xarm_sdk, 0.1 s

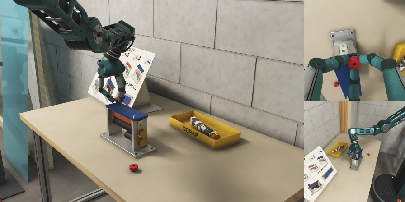R 580 164 150, 10 -15 -98, 60 -78 18, 22, tips 0 -20 151, 17 10 152, -16 9 152. Base. Camera -306 -620 552, 77 55 -33, 58 -82 0
arm.set_servo_cartesian([580.3, 164.2, 150.0, 169.6, 0.7, 37.3])
arm.set_gripper_position(129)
arm.move_thumb(0.0, -20.1, 151.4)
arm.move_index(17.1, 9.9, 151.9)
arm.move_middle(-16.1, 9.3, 151.7)
base.move(0.0, 0.0, 0.0)

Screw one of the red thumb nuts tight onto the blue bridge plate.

arm.set_servo_cartesian([580.7, 163.7, 149.9, 169.7, 0.3, 7.3])
arm.set_gripper_position(44)
arm.move_thumb(0.0, -14.1, 148.8)
arm.move_index(8.2, 4.4, 147.6)
arm.move_middle(-7.2, 3.9, 147.2)
base.move(-0.1, 0.0, 0.0)
